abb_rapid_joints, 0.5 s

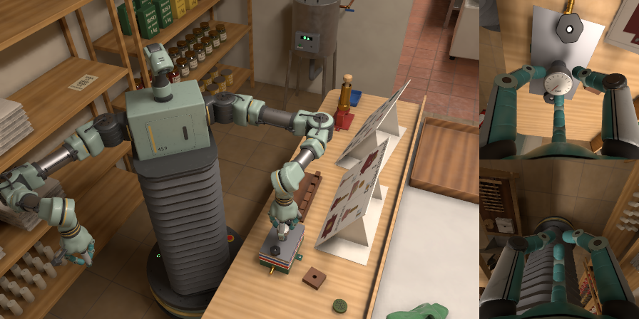R joints 81 64 -72 113 -134 125 -22, 432 -351 182, 0 0 -100, -89 -45 0, 14, tips 0 -15 147, 13 8 147, -13 8 146. L joints 89 57 -92 108 -125 105 111, 463 307 133, 0 0 -100, -5 100 0, 46, tips 0 30 147, 27 -15 146, -27 -16 147. Torso joints 385. Base. Camera 1314 -12 1278, -73 16 -67, 25 97 -5
T_ROB_R: MoveAbsJ [80.6,64.2,-72.0,112.6,-134.0,124.8,-22.5], vmax, fine, tool0;
T_ROB_R: g_MoveTo 13.7;
T_ROB_R: Set_thumb [0.0,-14.9,146.6];
T_ROB_R: Set_index [12.5,7.5,146.5];
T_ROB_R: Set_middle [-13.0,7.5,146.1];
T_ROB_L: MoveAbsJ [89.0,56.9,-92.4,108.4,-124.8,105.3,111.0], vmax, fine, tool0;
T_ROB_L: g_MoveTo 45.6;
T_ROB_L: Set_thumb [0.0,30.3,146.6];
T_ROB_L: Set_index [26.8,-15.3,146.5];
T_ROB_L: Set_middle [-26.9,-15.6,147.0];
Set_torso [384.6];
Set_base [0.0,0.0,0.0];

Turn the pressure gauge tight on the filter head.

T_ROB_R: MoveAbsJ [80.6,64.2,-72.0,112.7,-134.0,124.8,-22.5], vmax, fine, tool0;
T_ROB_R: g_MoveTo 13.9;
T_ROB_R: Set_thumb [0.0,-14.4,146.6];
T_ROB_R: Set_index [12.7,7.7,146.6];
T_ROB_R: Set_middle [-12.7,7.6,146.1];
T_ROB_L: MoveAbsJ [93.6,56.6,-98.8,108.3,-121.2,101.1,62.0], vmax, fine, tool0;
T_ROB_L: g_MoveTo 23.1;
T_ROB_L: Set_thumb [0.0,16.5,142.5];
T_ROB_L: Set_index [9.8,-5.7,139.6];
T_ROB_L: Set_middle [-8.4,-5.8,139.9];
Set_base [0.0,0.1,0.0];
